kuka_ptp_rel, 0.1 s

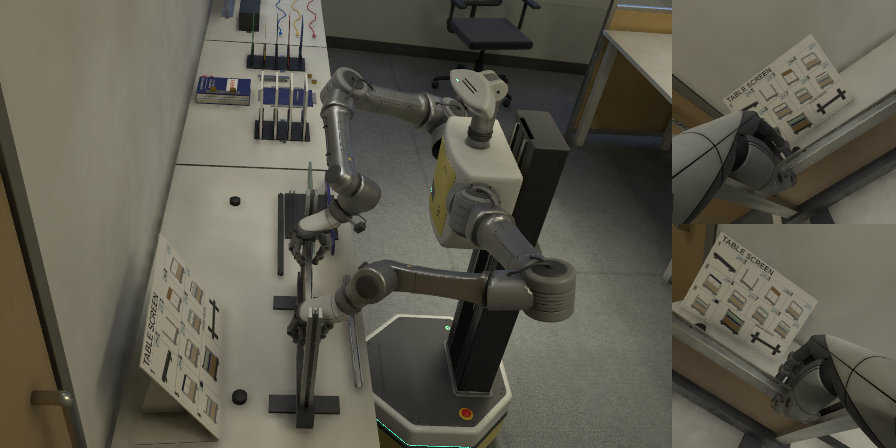R joints 118 7 -85 82 -104 79 -77, 492 256 205, 4 5 -100, 100 2 4, 17, tips 16 34 134, 26 67 135, 7 67 135, -11 47 60. L joints 96 121 -107 131 74 -40 40, 487 521 206, 5 -5 -100, -100 -2 -4, 17, tips 16 -34 134, 26 -67 135, 6 -67 136, -11 -46 60. Torso joints 606. Base. Camera 555 1536 1317, -8 -79 -61, -100 2 9

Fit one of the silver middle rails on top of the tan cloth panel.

R: PTP_REL {A1 0.63, A2 0.51, A3 0.63, A4 -0.54, A5 0.80, A6 0.38, A7 -1.12}
R: GRIP(16.8)
L: PTP_REL {A1 0.51, A2 0.00, A3 1.38, A4 -0.20, A5 1.69, A6 -1.42, A7 -0.74}
L: GRIP(17.7)
L: SET_thumb({thumb_x 0.0, thumb_y 1.1, thumb_z 0.4})
L: SET_index({index_x 0.0, index_y -1.2, index_z 0.1})
L: SET_middle({middle_x 0.0, middle_y -1.4, middle_z 0.1})
